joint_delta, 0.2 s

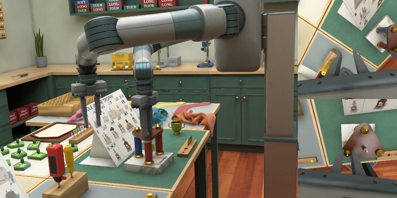R joints 79 -10 -108 97 -103 76 -55, 399 182 170, 0 0 -100, -26 -97 0, 24. L joints 89 50 -106 105 85 -74 9, 583 300 237, 0 0 -100, -73 -69 0, 39. Torso joints 875. Base. Camera -126 1547 642, 34 -91 -22, -94 -34 -6

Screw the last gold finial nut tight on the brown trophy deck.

R472509529500477535864476 B500500500
